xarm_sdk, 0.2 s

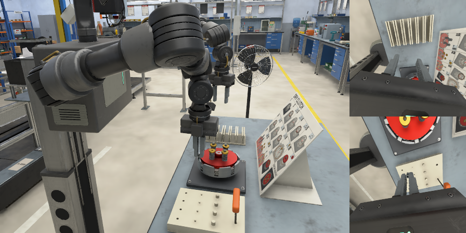R 450 -141 171, 0 0 -100, 99 -16 0, 8. L 520 276 223, 0 0 -100, 90 -43 0, 46. Base. Camera 493 -869 575, -15 92 -36, 99 15 -2
right.set_servo_cartesian([449.7, -141.0, 171.2, -179.8, 0.1, 81.0])
right.set_gripper_position(59)
left.set_servo_cartesian([520.3, 276.4, 222.8, -180.0, -0.1, 64.5])
left.set_gripper_position(352)
base.move(0.0, 0.0, 0.0)

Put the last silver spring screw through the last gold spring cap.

right.set_servo_cartesian([465.2, -93.6, 170.6, -179.8, 0.2, 111.2])
right.set_gripper_position(0)
left.set_servo_cartesian([520.1, 276.7, 222.5, -180.0, 0.0, 64.5])
